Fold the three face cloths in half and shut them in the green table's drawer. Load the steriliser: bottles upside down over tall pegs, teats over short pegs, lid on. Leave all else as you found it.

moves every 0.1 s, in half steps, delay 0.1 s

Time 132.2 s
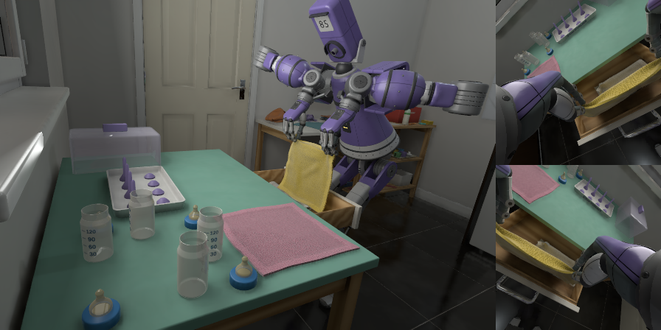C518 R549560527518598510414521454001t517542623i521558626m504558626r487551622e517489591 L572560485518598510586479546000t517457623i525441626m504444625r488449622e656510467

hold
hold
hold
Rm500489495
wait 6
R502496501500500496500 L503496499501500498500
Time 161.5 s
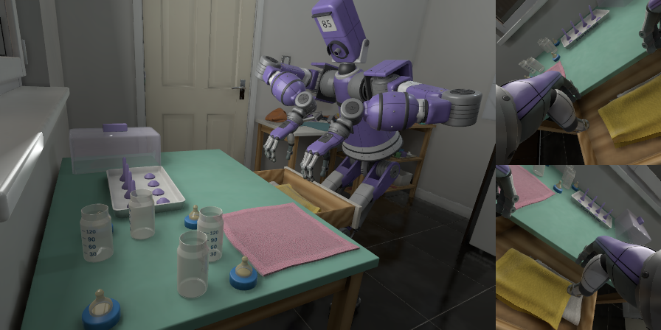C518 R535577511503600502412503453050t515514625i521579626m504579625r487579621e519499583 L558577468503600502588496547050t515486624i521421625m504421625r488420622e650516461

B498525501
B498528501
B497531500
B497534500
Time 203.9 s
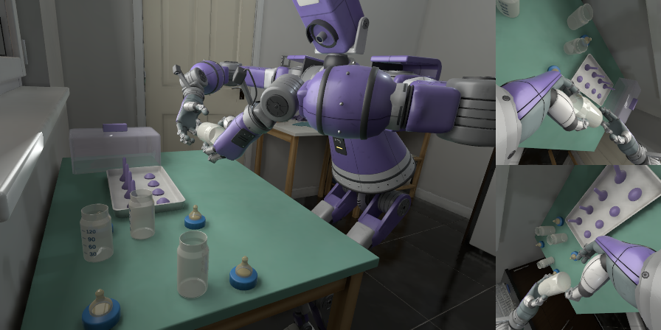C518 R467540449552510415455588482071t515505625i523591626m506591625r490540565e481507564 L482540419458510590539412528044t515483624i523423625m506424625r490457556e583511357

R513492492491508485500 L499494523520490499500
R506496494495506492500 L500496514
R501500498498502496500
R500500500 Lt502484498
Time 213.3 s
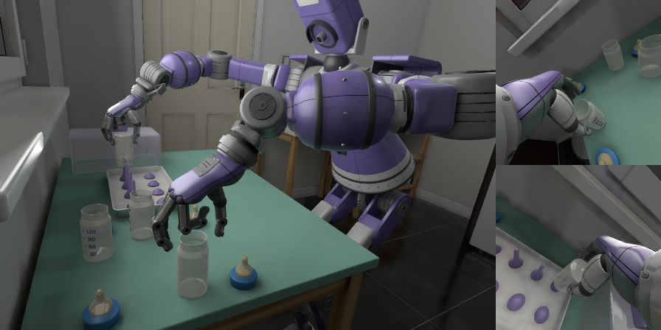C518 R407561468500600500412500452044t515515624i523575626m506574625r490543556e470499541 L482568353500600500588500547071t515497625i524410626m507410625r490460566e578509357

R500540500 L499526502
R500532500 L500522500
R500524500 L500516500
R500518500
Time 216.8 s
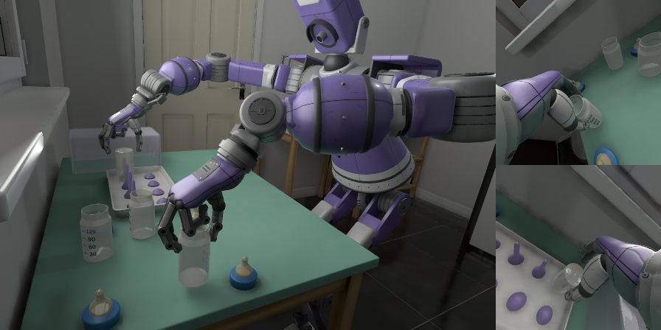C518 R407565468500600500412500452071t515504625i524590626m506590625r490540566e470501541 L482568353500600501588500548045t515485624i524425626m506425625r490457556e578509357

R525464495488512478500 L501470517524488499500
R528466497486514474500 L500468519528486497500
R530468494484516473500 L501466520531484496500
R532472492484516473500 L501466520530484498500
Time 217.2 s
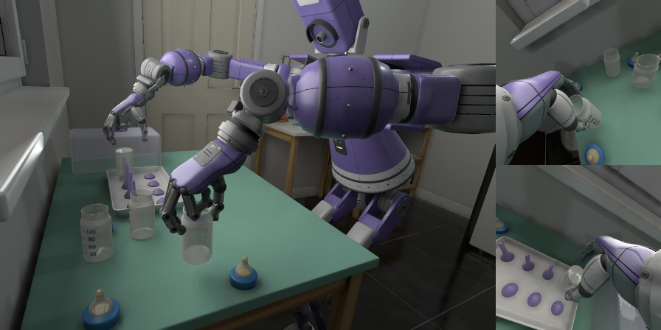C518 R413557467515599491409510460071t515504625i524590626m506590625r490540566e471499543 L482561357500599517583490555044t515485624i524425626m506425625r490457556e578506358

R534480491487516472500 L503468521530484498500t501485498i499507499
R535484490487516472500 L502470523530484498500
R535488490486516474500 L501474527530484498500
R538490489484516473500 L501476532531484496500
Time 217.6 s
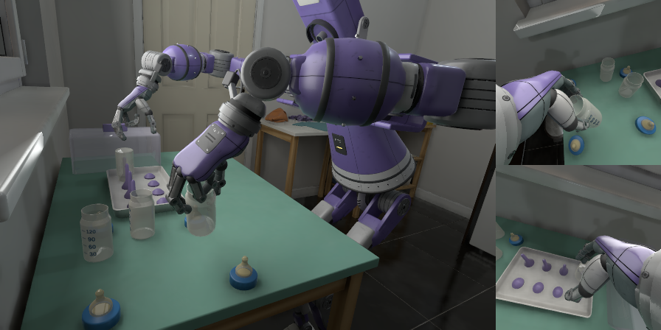C518 R421552464532592477408525470071t515504625i524590626m506590625r490540566e472498544 L482554363498592539576476561045t515485624i524425626m506425625r490457556e578505358

R538492489486516474500 L501482539530484498500
R536492488486516474500 L501486543530484498500
R536490488484516473500 L501490546530484498500
R538490489485516471500 L502492549531484496500
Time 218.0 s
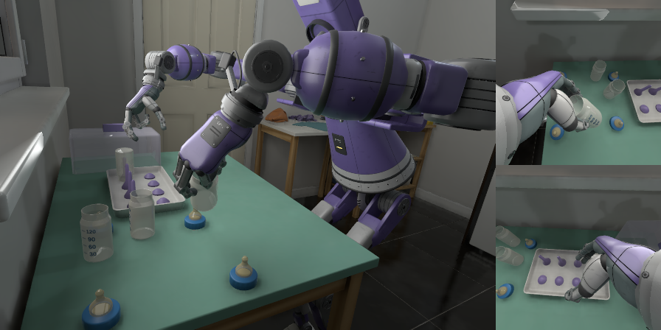C518 R430550461545581463411539478071t515504625i524590626m506590625r490540566e473499547 L482549372494581559567460562045t515485624i524425626m506425625r490457556e578506358

R538492489487516472500e506500513 L501492550531484496500e506500499
R538492489486516474500 L501492550530484498500e506500499
R538490489484516473500 L502492549530484498500e508506498
R538490489484516473500 L502492549532484499500e508508498
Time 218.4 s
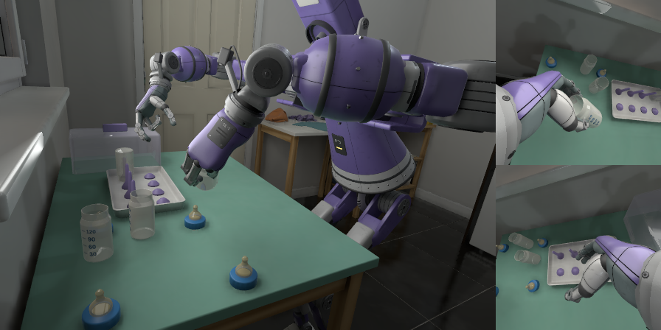C518 R439547458555566448418555483071t515504625i524590626m506590625r490540566e474500551 L482547383487566574559445559045t515485624i524425626m506425625r490457556e579506357

R539492487484516473500 L501492550532484499500
R539492487486516474500 L501492550530484498500
R540492490486516474500 L501492550530484498500
R541494488484516473500 L502494552530484498500
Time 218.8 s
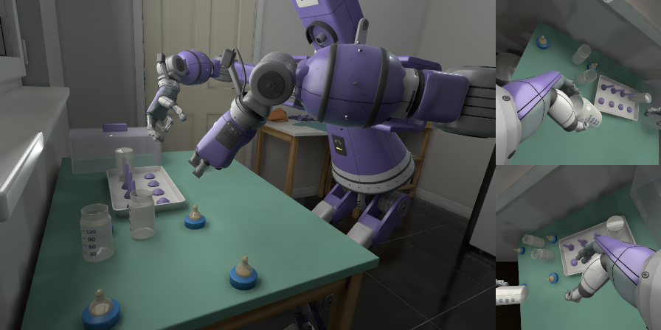C518 R447544455559548435429568486071t515504625i524590626m506590625r490540566e476502555 L482544395478547585551431552045t515485624i524425626m506425625r490457556e581508357

R541494488484514473500 L502492552530484498500
R539492487486514474500 L502492552530484498500
R541492488487516472500 L501494553532484499500
R541492488484516473500e511502519 L501492553532484499500
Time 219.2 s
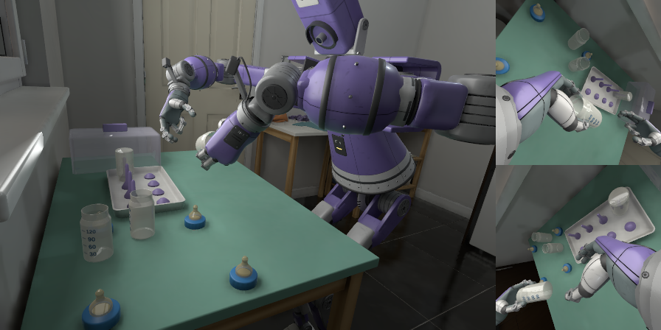C518 R456542452558528423442580485071t515504625i524590626m506590625r490540566e478505560 L482542407467528590544420541045t515485624i524425626m506425625r490457556e583510357

R539494487484516473500e511504517 L502494549530484498500
R536494488486516474500 L503494547530484498500
R533496490490512479500 L502496542525488497500
R528494490491508485500 L502496534517492499500
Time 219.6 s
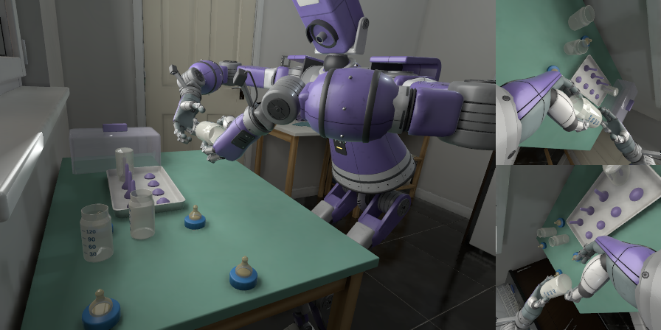C518 R465540448551507414457589482071t515504625i524590626m506590625r490540566e480506563 L482540418456507590539412526045t515485624i524425626m506425625r490457556e584512357

R525496480494506491500 L501498520510496499500
R522500469 L500498507503498499500
R521500464
R518500464
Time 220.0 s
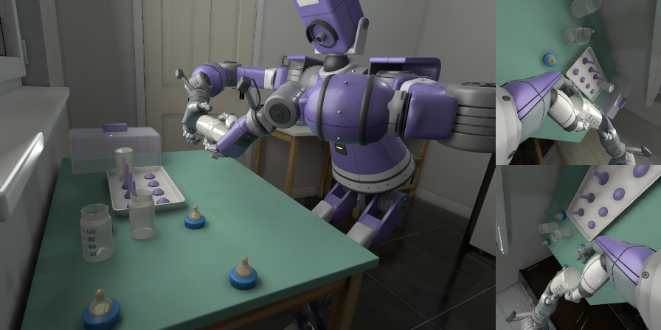C518 R470539444547500412463591480071t515504625i524590626m506590625r490540566e480507562 L482539423452500588537409520045t515485624i524425626m506425625r490457556e584513357

R517500470
R514500475
R509500482
R506500487
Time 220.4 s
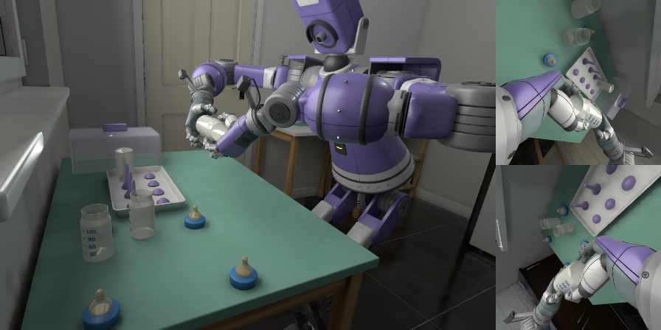C518 R474539437547500412463591480071t515504625i524590626m506590625r490540566e476505557 L482539423452500588537409520045t515485624i524425626m506425625r490457556e584512357

hold
hold
hold
hold
Rt500502500i500499500m500497500
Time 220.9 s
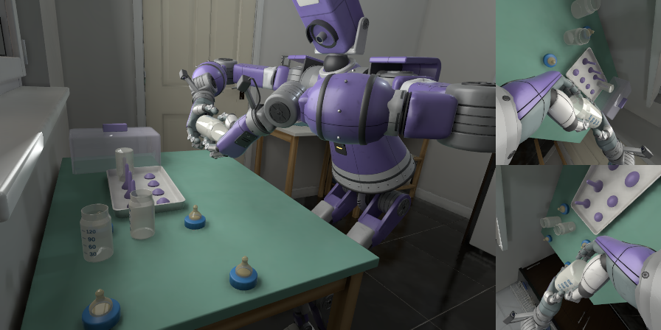C518 R475539435547500412463591480071t515504625i524590626m506590625r490540566e476505556 L482539423452500588537409520045t515485624i524425626m506425625r490457556e584512357

Rt500508500i500493500m500492500
Rt500511500i500489500m500488500
Rt500511500i500489500m500488500
Rt500510500i500490500m500495500
Rt500498500i500495500m500495500
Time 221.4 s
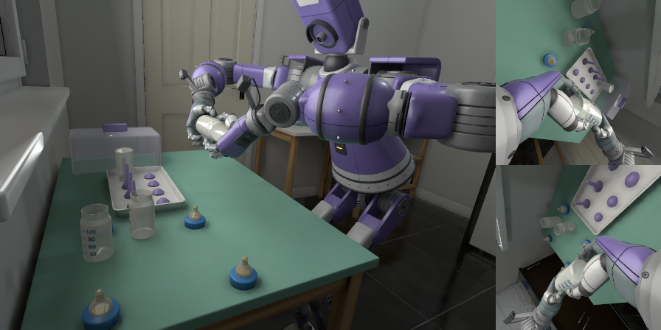C518 R475539435547500412463591480051t515513625i524580626m506579625r490540566e476505556 L482539423452500588537409520045t515485624i524425626m506425625r490457556e584512357

Rt500503499i500498499m500497499 L500500500
Rt501516497i499493498m500491497r500500498
Rt502530494i499489498m500487496r500500497 Lt502486498
Rt502530493i499487498m499487496
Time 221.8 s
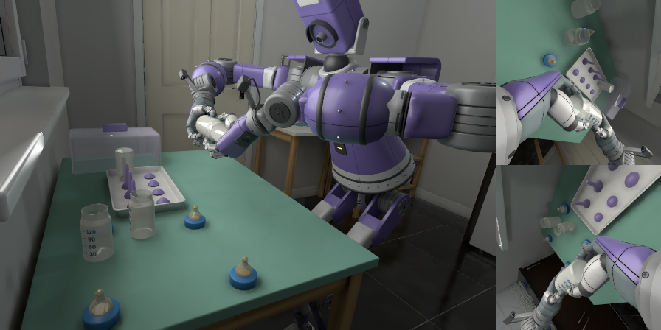C518 R475539435547500412463591480046t515514624i524575625m506575625r490540566e476505556 L482539423452500588537409520045t515485624i524425626m506425625r490457556e584512357

Rt502530493i499486497m499485496r500500497
R500500500t502527494i498486497r500500497
Rt502524495i498488498m500487497
Rt501521496i499490498m500489497r500500497
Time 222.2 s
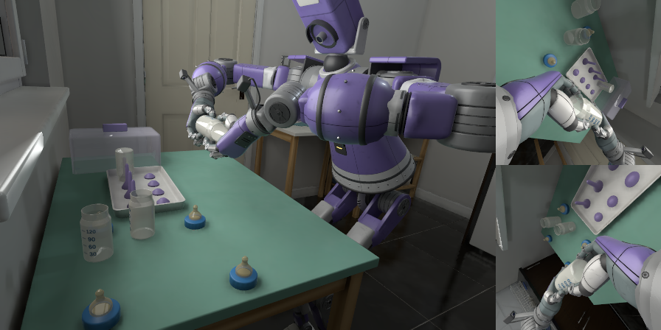C518 R475539435547500412463591480044t515516624i524575625m506574625r490540562e476505556 L482539423452500588537409520045t515485624i524425626m506425625r490457556e584512357

Rt501519497i499491499m500491498
Rt500515498i499493499m500492498r500501497 Lt501489499i499505499m500506499
Rt500514498i499493499 Lt500496500i500502500m500502500
Rt500514498i500494499m500493498r500501498 Lt500501500i500499500m500499500
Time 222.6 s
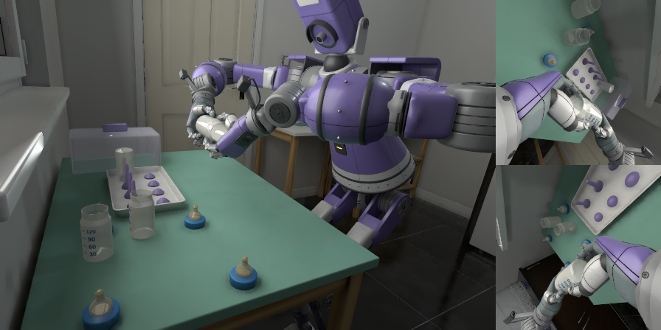C518 R475539435547500412463591480045t515515624i523575625m506575625r490541558e476505556 L482539423452500588537409520045t515485624i524425626m506425625r490457556e584512357

Rt500513498r500501499 Lt500501500i500499500m500499500
Rt500514498 Lt500502500i500498500m500498500
Rr500501499 Lt500502500i500498500m500498500
Rt501515498i499493499m500492498 Lt500505500i500493500m500493500r500501502
Lt500509500i500489500m500489500r500501505
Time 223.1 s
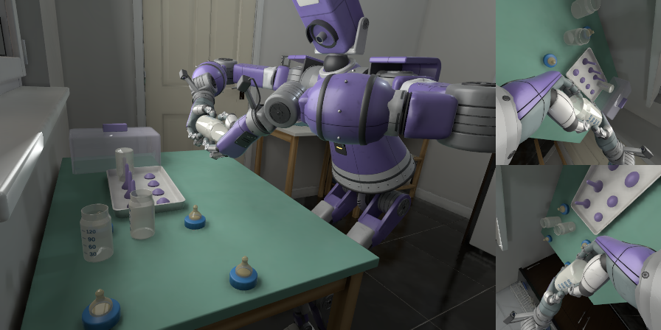C518 R475539435547500412463591480045t515515624i524575625m506575625r490542556e476505556 L482539423452500588537409520050t515488625i524422626m507423626r490457556e584512357

Li500490500m500490500r500502506
Lt500504500r500502506
Lr500501505
Lr500500504
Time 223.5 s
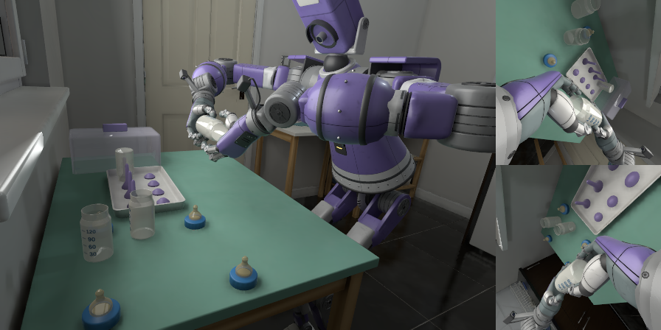C518 R475539435547500412463591480045t515515624i524575625m506575625r490543556e476505556 L482539423452500588537409520069t515496625i524411626m507412626r490460562e584512357

hold
hold
R496500507 L504500493t500501500i500499500m500499500
R493500515 L507500485
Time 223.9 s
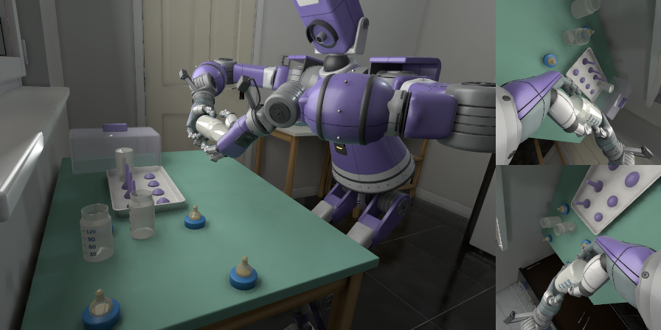C518 R475539435547500412463591480045t515515624i524575625m506575625r490543556e476505556 L482539423452500588537409520069t515496625i524411626m507411626r490460566e584512357

R489500521 L511500479
R485500523502498501500 L512502474
R478500519505494508500 L500504478492504502500
R474500511509490515500e497490493 L486504484482510502500
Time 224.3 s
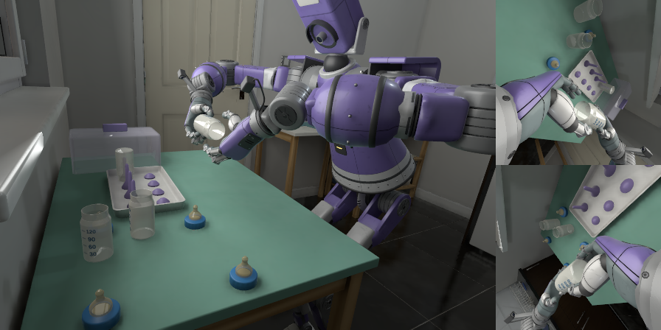C518 R472539440548501412462591480045t515515624i524575625m506575625r490543556e477506559 L484539418452500588537409520071t515496625i524410626m507410626r490460566e587513357

R466502509512488522500e495484490 L478506486476514501500
R464502508512484525500e493486486 L476508482471516500500
R464502508514484526500 L475508484470516502500
R461500508516484527500 L473508483469516504500
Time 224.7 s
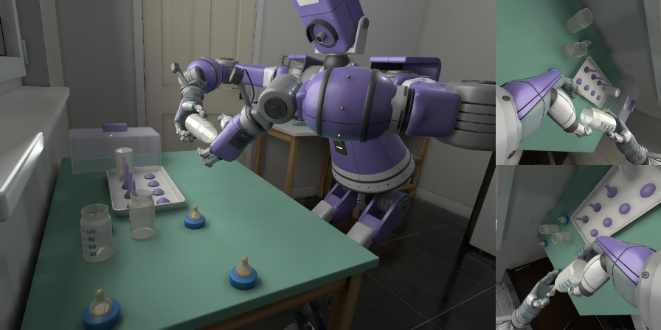C518 R466540442555515418451586483045t515515624i524575625m506575625r490543556e477504557 L480541415461515591541414532071t515496625i524410626m507410626r490460566e582512357

R461502508516484527500 L473508483468516501500
R462502507514484526500 L475508484470516502500e465480506
R462502507514484526500 L475508484470516502500
R464502508516484527500 L475508484470514502500
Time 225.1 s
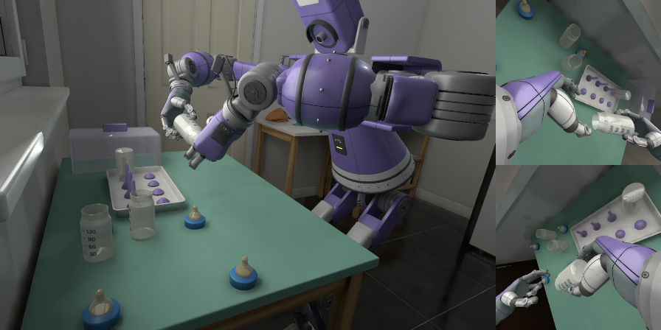C518 R458541444559535428437576485045t515515624i524575625m506575625r490543556e475501553 L475543411472535589547424545071t515496625i524410626m507410626r490460566e574509358

R464500508515484529500e494478480 L474508485470516502500
R464504508514484526500 L475510484467516503500
R464504508514484526500 L475508484469516504500
R464502508514484526500 L474508485470516502500
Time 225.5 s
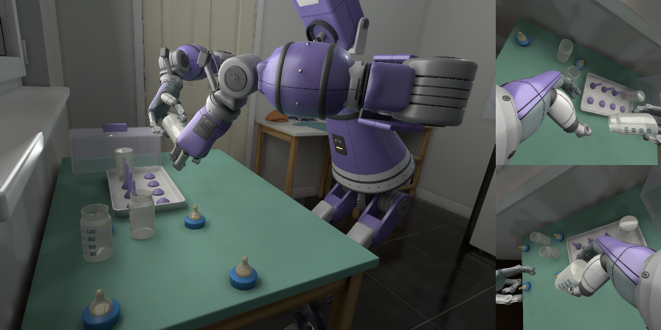C518 R450542447559555440424564484045t515515624i524575625m506575625r490543556e473498548 L470546407482555582554437555071t515496625i524410626m507410626r490460566e566505361

R464502508514486526500 L474508485470514502500
R464504508516484527500 L474510485470514502500
R465504506515484529500 L475510486470516502500
R467502507513484528500 L475510486470516502500
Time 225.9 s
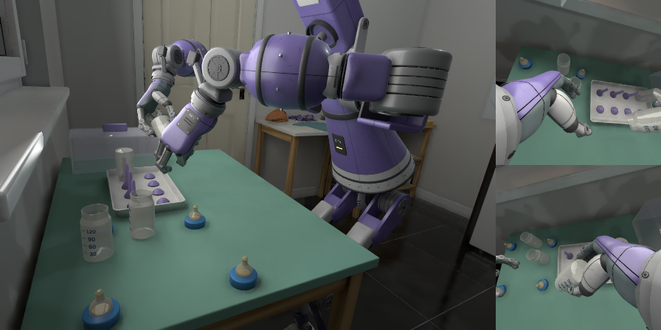C518 R441543449552572454415550481045t515515624i524575625m506575625r490543556e472496544 L465549403490572569562451561071t515496625i524410626m507410626r490460566e558503364

R466502509514484526500 L475510486469516504500
R464504508516484527500 L475510486469516504500
R465504506516484527500 L475510486470516502500
R467504507514484526500 L475510486468516501500
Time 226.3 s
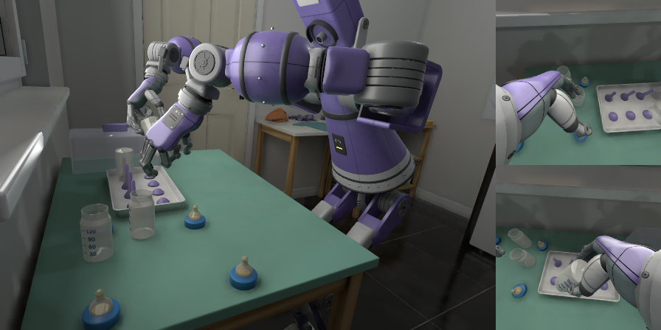C518 R433545451541586469410534474045t515515624i524575625m506575625r490543556e471494540 L459551399496585552571466562071t515496625i524410626m507410626r490460566e552501367

R467506507513484528500e499488487 L474512488467516503500
R468508505515484529500 L474512488469516504500
R470508502514484526500 L476516489472516503500
R469514499514484526500 L476520494470516502500
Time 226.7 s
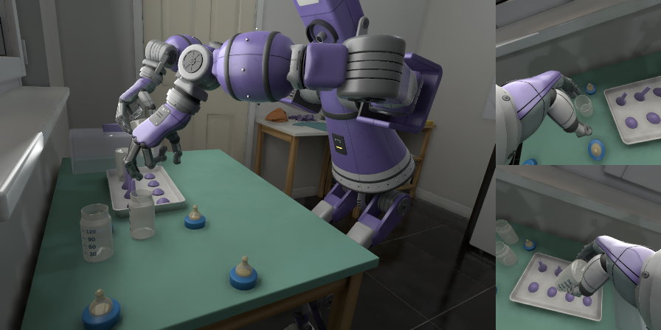C518 R425546453525595483408518466045t515515624i524575625m506575625r490543556e471492537 L454554395500595530579481559071t515496625i524410626m507410626r490460566e546499371

R469518496514484526500 L477522495470514502500e475492520
R473518494514486526500 L478522497470514502500
R478516493512488522500 L479522496475514503500
R482514495508490517500 L482520498482510502500
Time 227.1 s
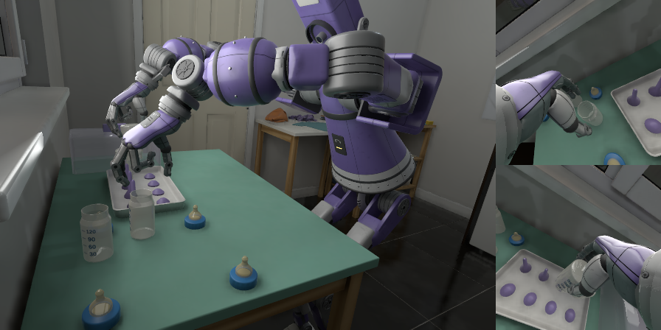C518 R418550453508600496410505456045t515515624i524575625m506575625r490543556e470493533 L449559393501600509585495552071t515496625i524410626m507410626r490460566e540499375

R489510498503494509500 L491512499492504502500
L497504501497502501500
hold
hold
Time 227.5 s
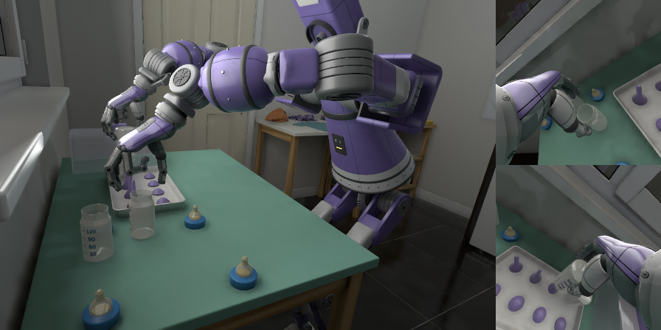C518 R415552453500600500412500452045t515515624i524575625m506575625r490543556e470493532 L447562393500600500588500548071t515496625i524410626m507410626r490460566e538500377

R499514497 L500510500
R498530496 L500520500
R498544496 L500530500
R498548499 L500532500
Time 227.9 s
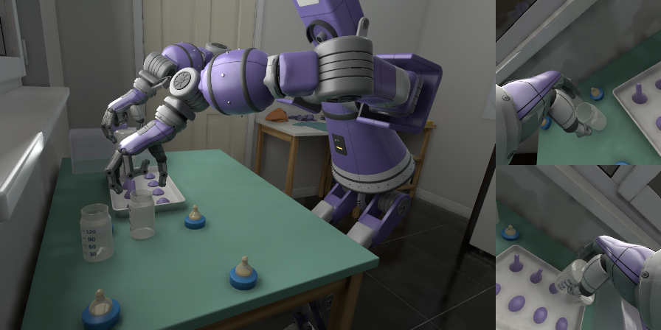C518 R415555452500600500412500452045t515515624i524575625m506575625r490543556e469495531 L447564393500600500588500548071t515496625i524410626m507410626r490460566e538501377

R500550500 L500534500
R500548500e497514493 L500532500
R502542501 L500530500
R500530500 L500522500
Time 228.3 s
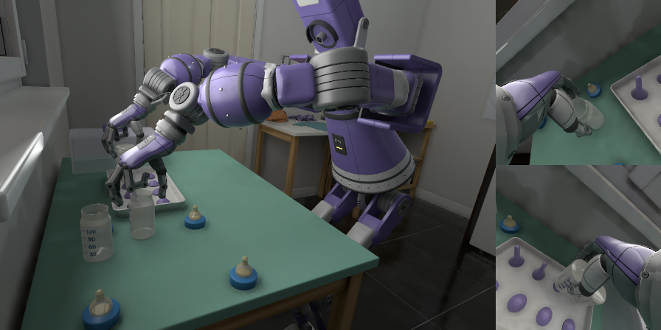C518 R415566452500600500412500452045t515515624i524575625m506575625r490543556e468499530 L447571393500600500588500548071t515496625i524410626m507410626r490460566e537505377

R500522500
R500518500
R500512500 L500500500
R500508500
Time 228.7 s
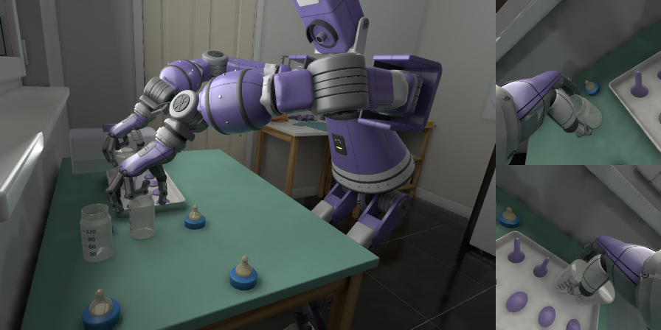C518 R415572452500600500412500452045t515515624i524575625m506575625r490543556e468501529 L447574393500600500588500548071t515496625i524410626m507410626r490460566e537506378

hold
hold
Rt501512498i499495499m501494498 Lt500498500i500501500m500503500
Rt500504500i500498500m500498500 Lt500492500i500507500m500508500
Rt500499500i500501500m500501500 Lt500489500i500510500m500512500
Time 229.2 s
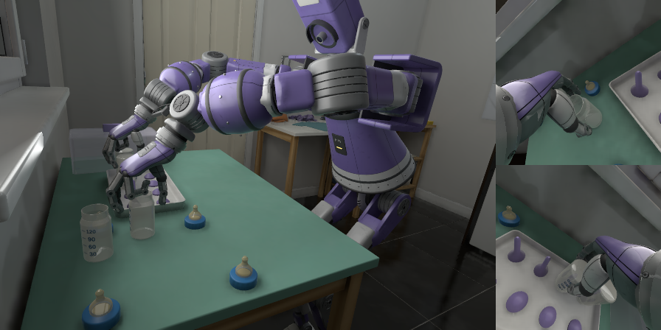C518 R415572452500600500412500452045t515515624i524575625m506575625r490543556e468502529 L447574393500600500588500548071t515496625i524410626m507411626r490460566e537506378

Rt500499500i500502500m499501500 Lt500489500i500510500m500512500
Rt500499500i500502500m500502500 Lt500490500i500510500m500506500
Rt500498500i500503500m500503500 Lt500498500i500505500m500504500
Rt500495500i500506500m500507500r500499502 Lt500498499m500504499
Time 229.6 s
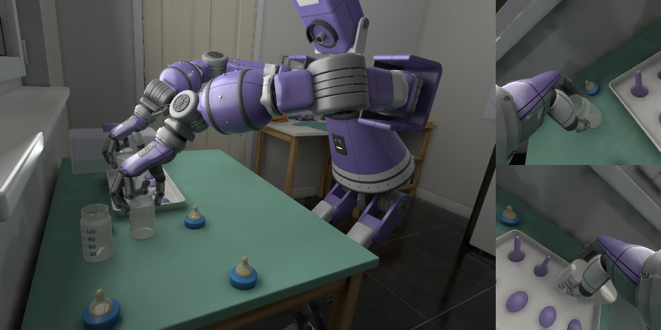C518 R415573452500600500412500452049t515513624i524577625m506576625r490543556e468502529 L447574393500600500588500548047t515485625i524422626m507423626r490460566e537506378

Rt500491500i500511500m500511500r500499505 Lt501485497i499507498m499510497r500500498
Ri500510500m500510500r500497506 Lt502473494i498513497m499514495r500500497
Rr500498506 Lt502473494
Rt500499500r500499505 Lt501473494i499513498m500515496r500500497
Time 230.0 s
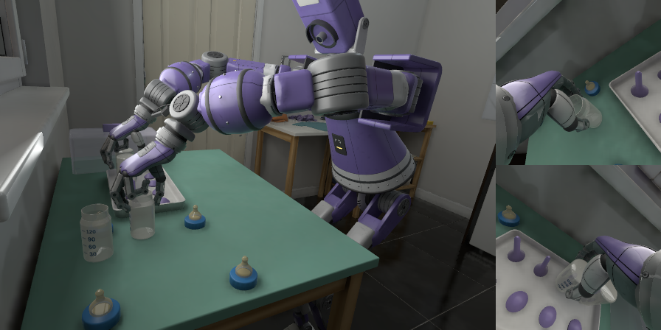C518 R415573452500600500412500452067t515505625i524587625m506587625r490541560e468502529 L447574393500600500588500548044t516484624i524425625m506425625r490460564e537506378

Lt501475495i499512498m500514497r500500497
Rr500501502 Lt500477495i499511498m500513497
Lt500480496i499509498m500511497r500500497
Rr500500501 Lt500483497i499507498m500510497
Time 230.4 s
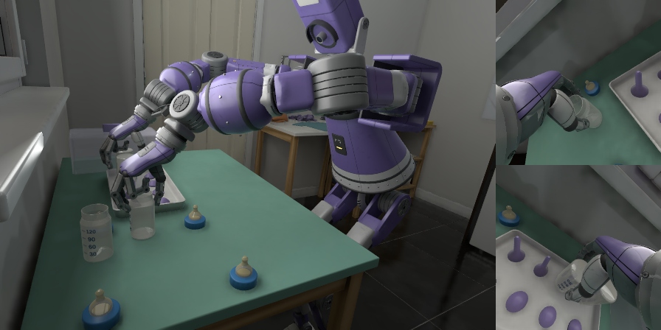C518 R415573452500600500412500452070t515504624i524589625m506589625r490540565e468502529 L447574393500600500588500548043t515484624i524426625m506425625r490460561e537506378

Lt500485498i499506499m500509498r500499497
Lt500486498m500508498
R500498500t500499500i500501500m500501500 L500498500i499505499r500499498
R500490500 L500490500t500486498r500499499
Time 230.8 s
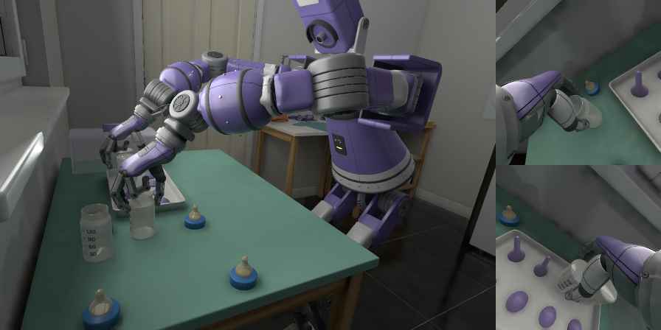C518 R415573452500600500412500452070t515504624i524589625m506589625r490540566e468502529 L447574393500600500588500548044t515485624i524426625m506425626r490459557e537506378

R500476500 L500480500e503484499
R500462500 L500468500t500485498r499499499e503478499
R502454501501502498500 L502462501e503476499
R510458499495506492500 L508462503508494498500t500484498i500506500m500509498
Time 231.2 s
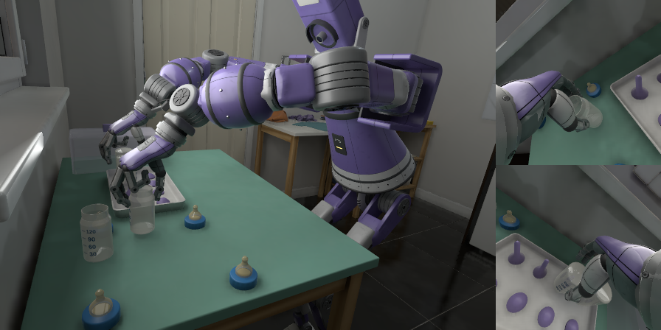C518 R415568452500600499412500452071t515504625i524590625m506590625r490540566e468500530 L447570393500600500588500548044t515485624i524426625m506425626r490458556e537504378

R518462498491510485500 L516466505517490499500
R525466497488512478500 L522468507524486499500
R527466496488514475500 L523466508530486498500t500485498i499506499
R528468497486516474500 L523464508531484496500t500486498m500508498
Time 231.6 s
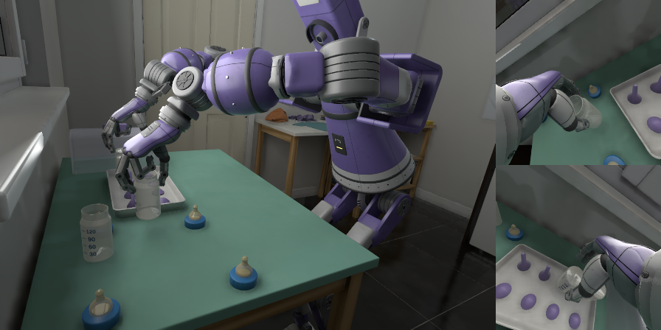C518 R419559451510599494410506458071t515504625i524590625m506590625r490540566e469496532 L450562394500599511585494553044t515484624i524426626m506425626r489457556e541500375

R529474500486516474500 L525466509530484498500t500487498i499505499
R529480500487516472500 L524468511530484498500t501488498
R531484501485516471500 L524470511530484498500
R531488501484516473500 L523476512530484498500
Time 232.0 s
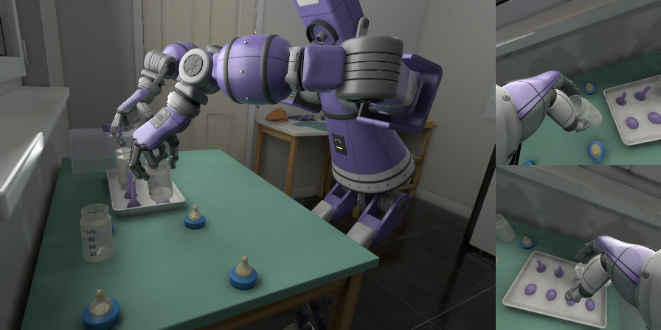C518 R426553450528594481408521468071t515504625i524590625m506590625r490540566e470495535 L455554397499594534577479560044t515485624i524426625m506425626r489457556e547500371

R531492501486516474500 L523482515531484496500t500486498
R532492499486516474500 L523488515531484496500t500485498i499506499e524502485
R532490499486516474500e504502517 L523492515530484498500
R531490501486516474500e506500520 L522490517530484498500t501485498m500509498
